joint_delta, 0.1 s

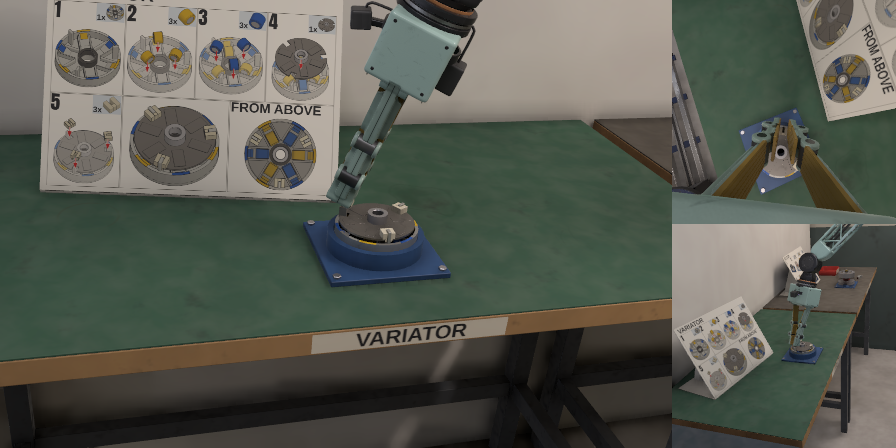R joints -16 40 94 25 35 -63, 880 320 90, 17 29 -94, 87 -50 0, 15. Torso joints 22. Camera -11 604 529, 84 -26 -47, -25 -96 7

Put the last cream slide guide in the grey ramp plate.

R500502501502497498492
